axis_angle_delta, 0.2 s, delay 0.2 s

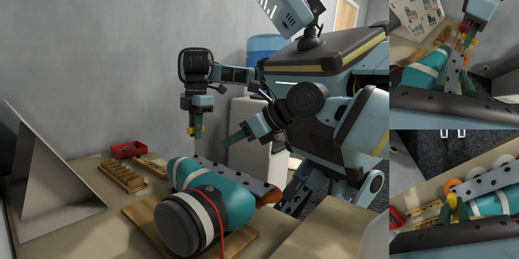R 532 9 171, 0 0 -100, -21 98 0, 15. L 486 143 184, 44 -69 -58, -84 -54 1, 30. Base. Camera 770 632 357, -34 -91 -25, -94 35 1

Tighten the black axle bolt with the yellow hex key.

right position: -0.1 0.0 -0.8; rotation: 0.00 0.00 1.00 33.4; gripper: 0.0
left position: 0.0 0.0 0.0
base: 0.0 0.0 0.0
